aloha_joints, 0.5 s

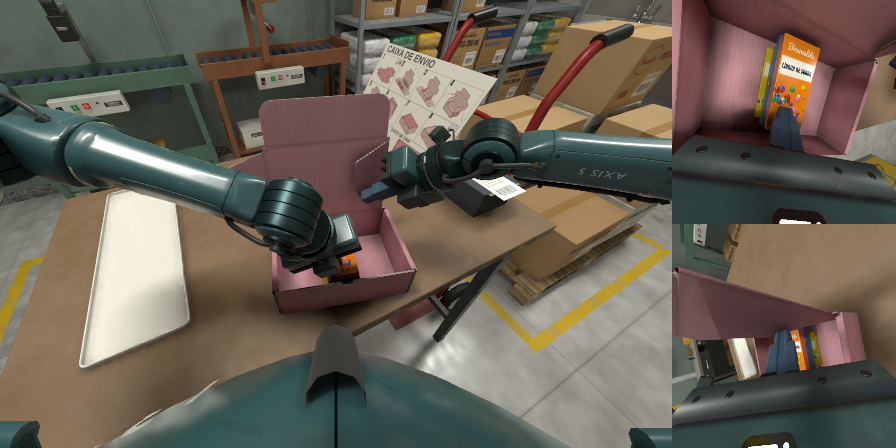R joints 96 51 -100 115 -93 36 -114, 483 -62 141, 36 65 -67, 15 -75 -64, 0. L joints 100 24 -106 125 -116 67 -58, 385 1 73, 37 -23 -90, 18 -93 32, 0. Torso joints 319. Base. Head 0 46. Camera 109 0 448, 70 0 -72, 0 -100 0
[1.740, 0.423, -1.855, 2.184, -2.019, 1.161, -1.011, 0.00, 1.671, 0.887, -1.739, 2.015, -1.630, 0.626, -1.988, 0.00, 0.319, 0.000, 0.000, 0.000, 0.000, 0.799]

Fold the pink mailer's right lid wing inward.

[1.715, 0.417, -1.879, 2.171, -2.045, 1.153, -1.007, 0.00, 1.606, 1.008, -1.638, 1.878, -1.133, 0.906, -2.540, 0.00, 0.326, 0.000, 0.000, 0.000, 0.000, 0.799]
